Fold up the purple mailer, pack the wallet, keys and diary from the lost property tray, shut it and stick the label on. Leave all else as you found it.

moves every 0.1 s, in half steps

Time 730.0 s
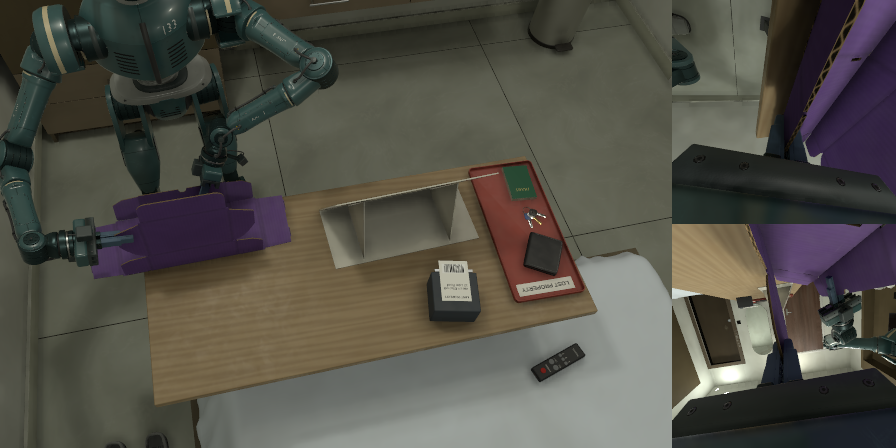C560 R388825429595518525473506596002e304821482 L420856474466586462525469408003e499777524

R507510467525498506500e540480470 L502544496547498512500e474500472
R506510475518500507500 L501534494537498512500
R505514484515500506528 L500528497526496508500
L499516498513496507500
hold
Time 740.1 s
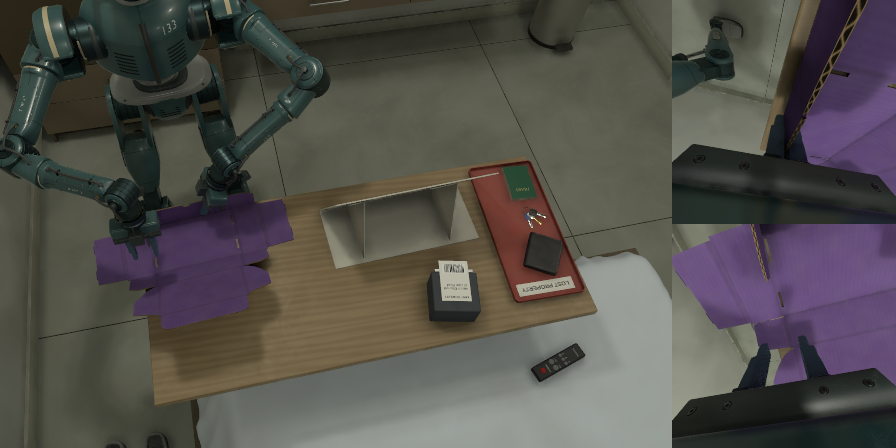C560 R393843426505598482597500526040e321795466 L420865473460591488527499404003e495780520

R500500500
R495506496508494494490
R487516490521482484500
R490530487522480483500
R498542491513490490500e501510502
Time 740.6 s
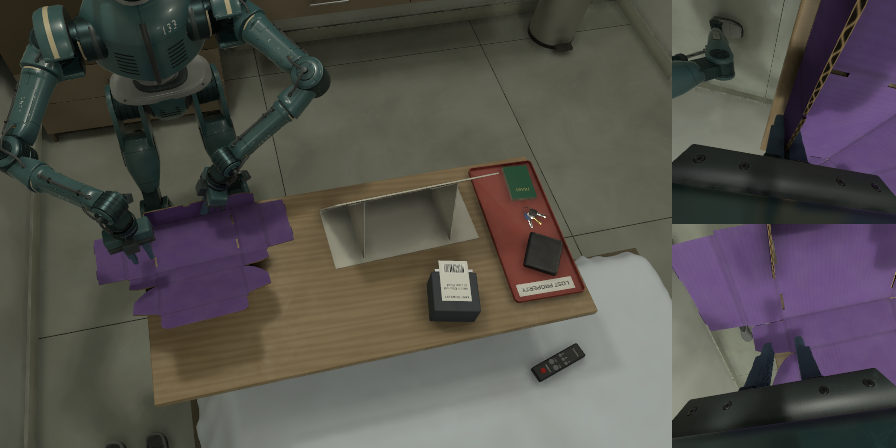C560 R391846424514599494593489534030e319797466 L420865473460591488527499404003e495780520

R506544495503498498482e508512501
R506538495
R504528499500500500479
R502512499
hold
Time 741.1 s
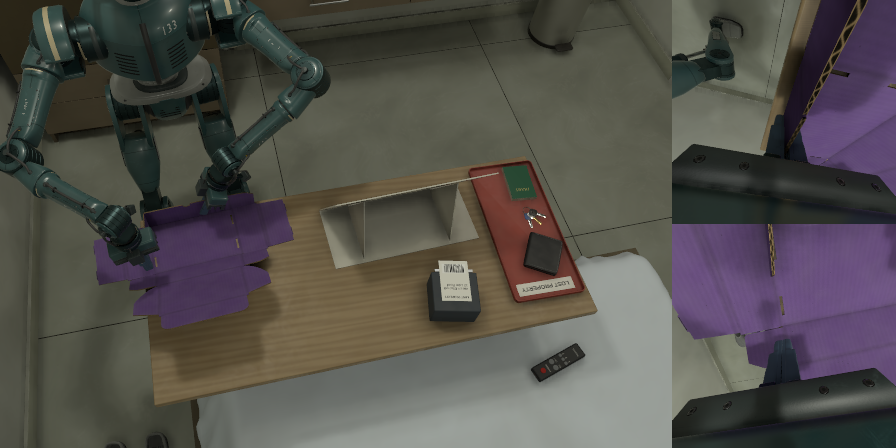C560 R392855423515599496593487535000e321800467 L420865473460591488527499404003e495780520

hold
hold
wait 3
R462500496508504471500
R426498491518506441500
R413502481521508431500
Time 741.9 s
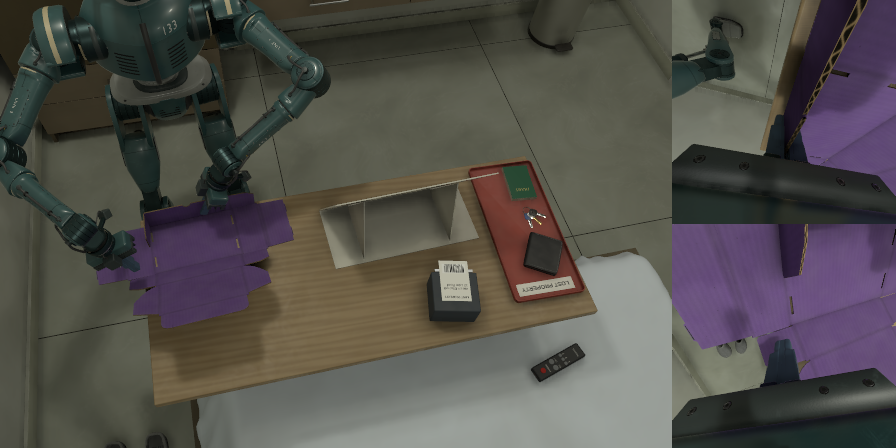C560 R382855422542591503586459530000e308803471 L420865473460591488527499404003e495780520

R424510473519508435500
R442524461516508445500
R461536452512506453500
R482542453509504463500
R502542460507504472500
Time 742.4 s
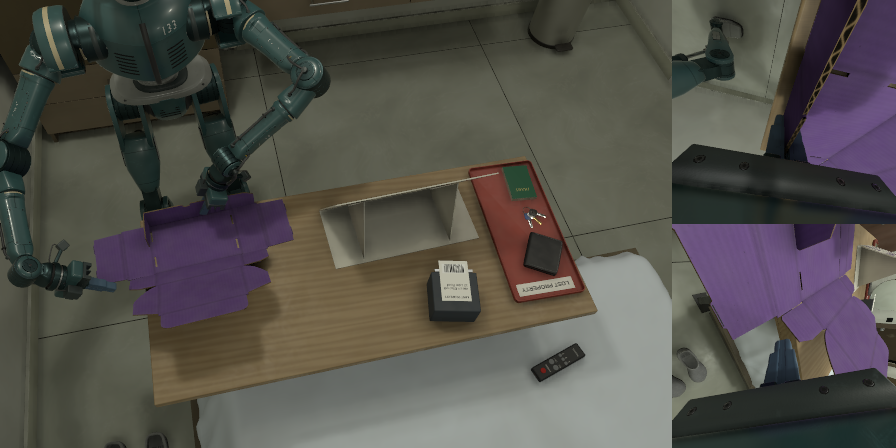C560 R370863410578562510560422517000e306813476 L420865473460591488527499404003e495780520

R526536475504502482500
R548528491502500493500
R560514502
R558502511
R540490520499502506500
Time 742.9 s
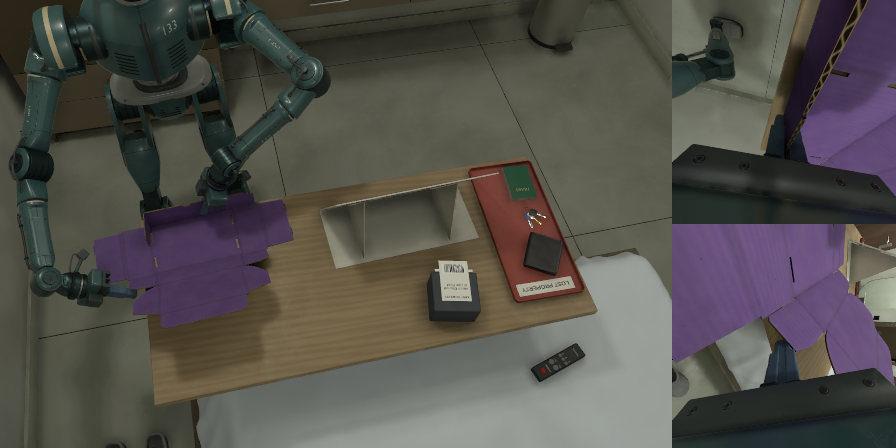C560 R383867410581557510556418516000e320815474 L420865473460591488527499404003e495780520

R512474529497502512500e435498517
R498464540495500516500
R501460544495498516500
R512462546495500516500
R526466543497500515500
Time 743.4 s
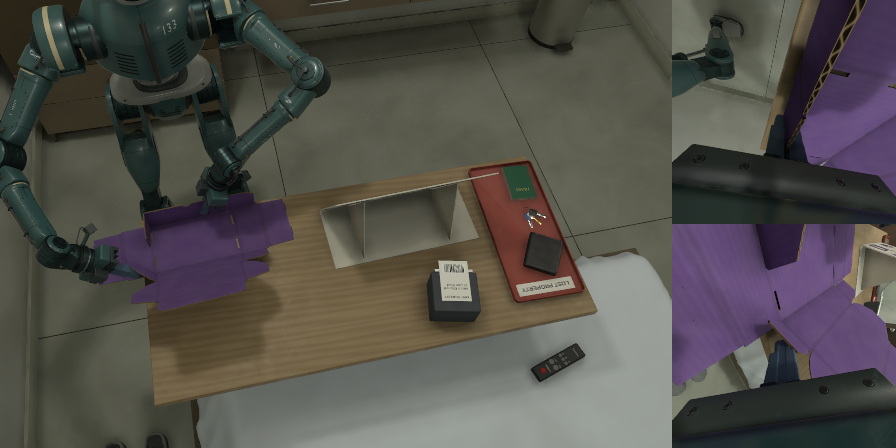C560 R385857421572570506568429519000e303813478 L420865473459590488528499404003e495780520

R539474538497498512500
R549484528497498510500
R556494520499500508500
R558508511498500507500
R553518500498500504500
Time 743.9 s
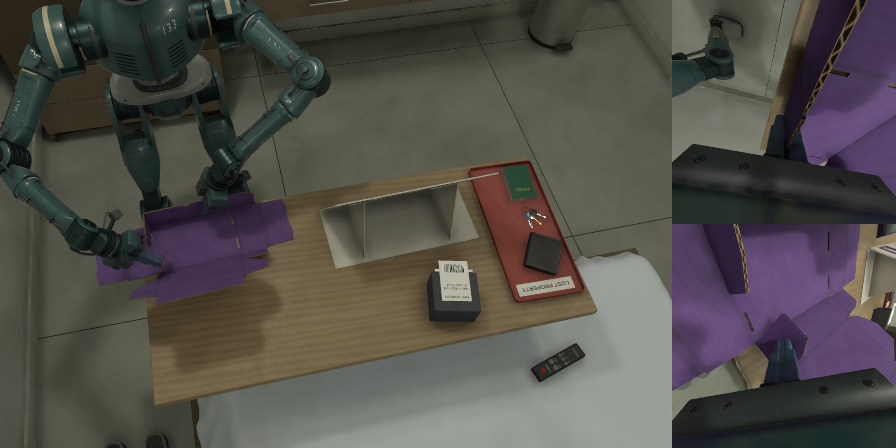C560 R399856427565576505573435521000e307811475 L420865473459590487528499404003e495780520

R540528490500500503500
R529530485500500503500
R525532483
R519528485
R511516494
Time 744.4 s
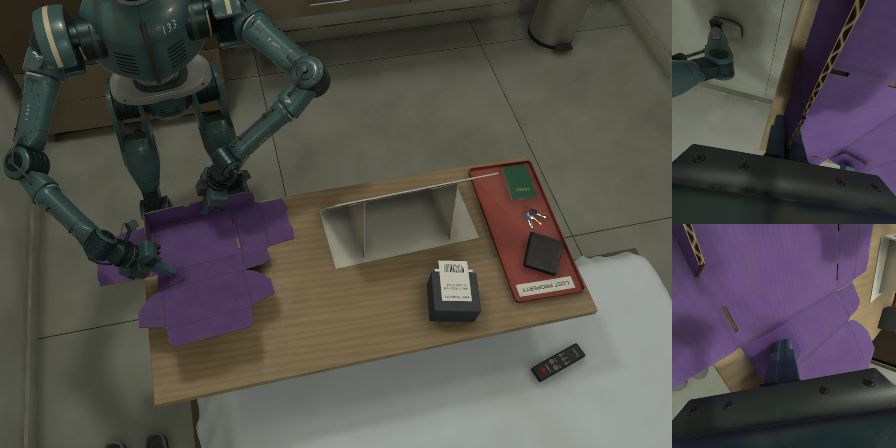C560 R406863423564577505574437521000e318814473 L420865473460591487528499404003e495780520

R492496503
R468470514e456482501
R445460514
R435468504
R438474492502498509510
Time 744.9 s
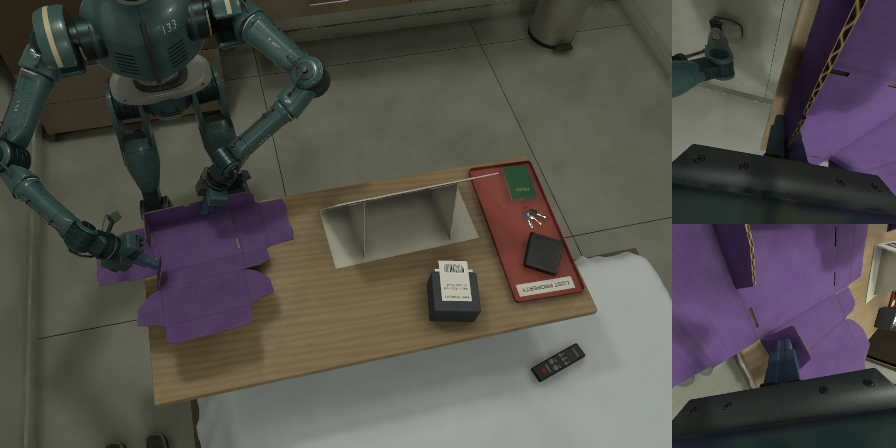C560 R394856425563577505575437521000e307810475 L420865473460591488528499404003e495780520

R453464478501496527507
R474450472502494546537
R494442472503494560500
R511450482505492569500
R528474497505492572500
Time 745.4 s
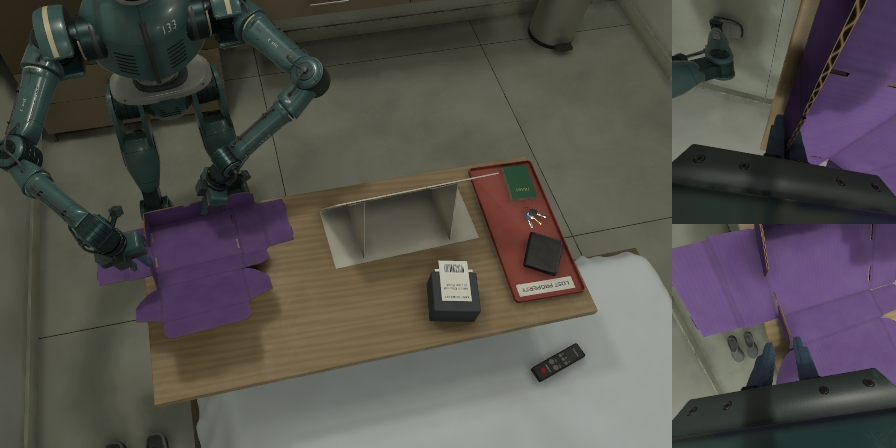C560 R391844419518598510595480526031e323795465 L420865473460591488527499404003e495780520

R531490504502494559500
R518494504500496533500
hold
hold
hold
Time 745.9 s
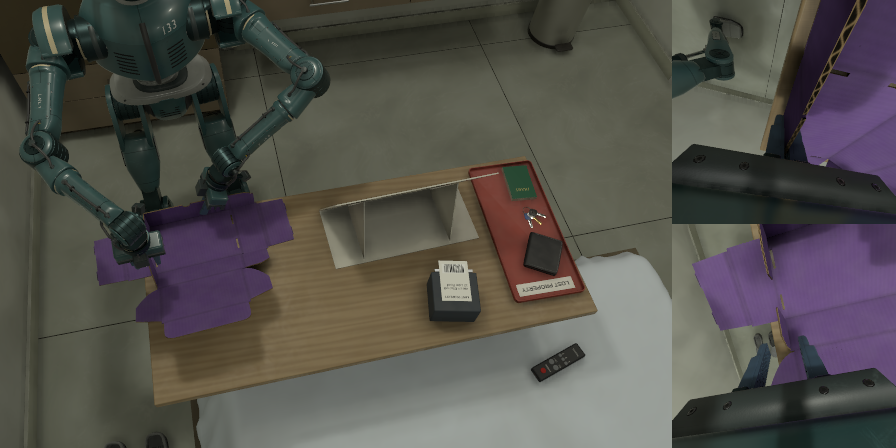C560 R395843420497599510596500528040e340789464 L420865473460591488527499404003e495780520

R494514505497498492490
R489528508493496488500
R490540507496496491500
R500544503498498497481e490516503
R504540502
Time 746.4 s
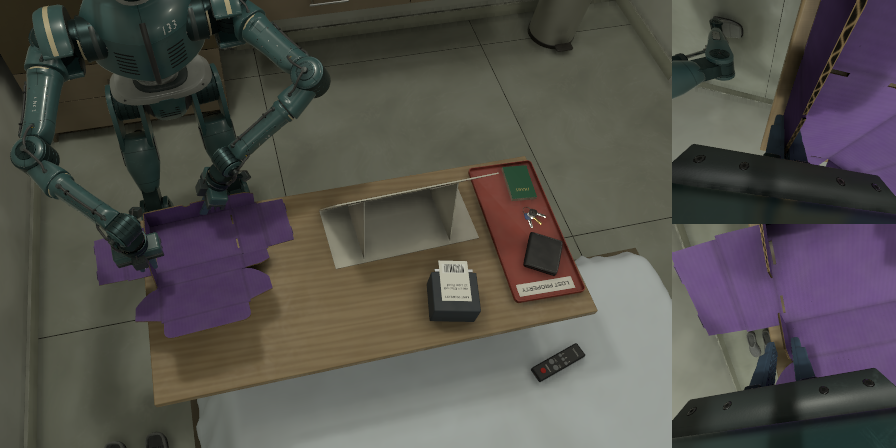C560 R393852422502600507595496530017e333794465 L420865473460591488527499404003e495780520

R501528502
R500516500
R500506500
hold
R500500500500500500488
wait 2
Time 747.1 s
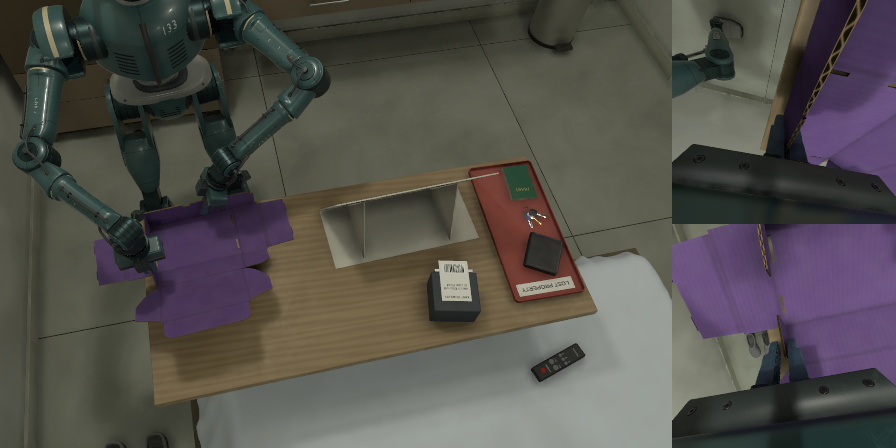C560 R393855422503600507595496530012e334795465 L420865473460591488527499404003e495780520

hold
hold
hold
hold
hold
hold
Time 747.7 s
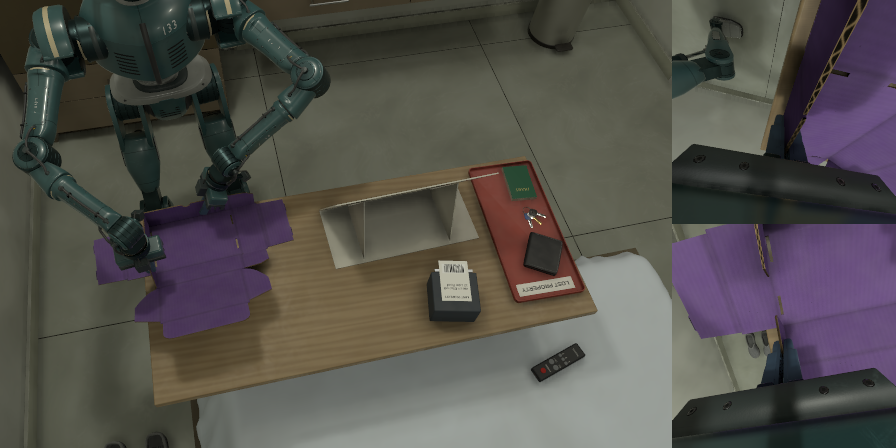C560 R394855422503600507595495530002e334795465 L420865473459591488527499404003e495780520

hold
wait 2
R495502506483500498500
R494500515465502494500
R492500519460502493500
R492502519461500492500
